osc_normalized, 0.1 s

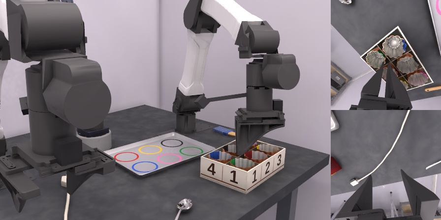R 398 -293 121, -3 -1 -100, -3 100 -1, 75. L 388 163 73, 12 -6 -99, -74 66 -13, 11. Camera 879 -463 386, -74 61 -27, 64 77 0

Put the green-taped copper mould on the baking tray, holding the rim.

[0.000, 0.000, 0.000, 0.000, 0.000, 0.000, -1.00, 0.005, -0.001, 0.000, -0.002, -0.007, 0.001, 0.69]
